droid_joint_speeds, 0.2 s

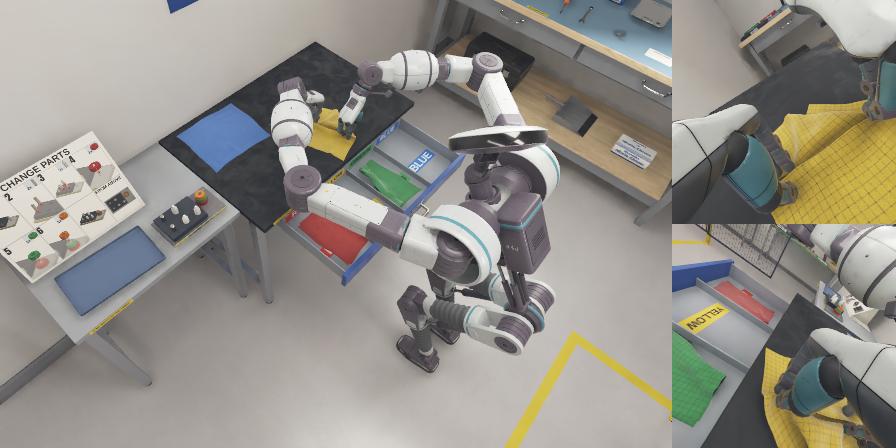R joints 126 48 -89 99 115 -62 -46, 729 -105 860, 1 1 -100, -1 100 1, 0, tips 19 50 154, 29 65 156, 5 56 152. L joints 123 19 -87 64 110 -61 -41, 897 -79 841, 0 -1 -100, -16 99 -1, 15, tips 21 -28 153, 30 -62 155, 6 -64 155. Torso joints 277. Base. Camera -5 928 2158, 31 -44 -84, -75 -66 7

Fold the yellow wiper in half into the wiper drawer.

[0.00, 0.00, 0.00, 0.00, 0.00, 0.00, 0.00, 1.00, 0.000, 0.000, 0.000, 0.000, 0.000, 0.000, 0.000, 0.000, 0.000, 0.00, 0.00, 0.00, 0.00, 0.00, 0.00, 0.00, 1.00, 0.015, -0.118, -0.035, -0.005, 0.077, -0.035, 0.000, 0.043, -0.020, 0.000, 0.000, 0.000, 0.00]
